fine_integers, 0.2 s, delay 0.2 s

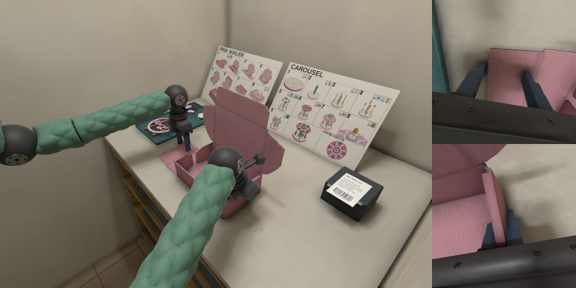R 805 -25 20, 46 2 -89, 5 -100 0, 9. L 792 346 15, 0 -6 -100, -5 -100 6, 60. Base. Camera 429 -380 589, 48 66 -58, 80 -60 -3
80503,-2479,1971,-30411,-825,-7381,940,79211,34599,1462,30784,-706,57,5971,0,0,0

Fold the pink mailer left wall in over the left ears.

80666,-2395,1001,-30281,-799,-7815,824,79259,33778,1349,30787,-705,67,5968,-5,3,0
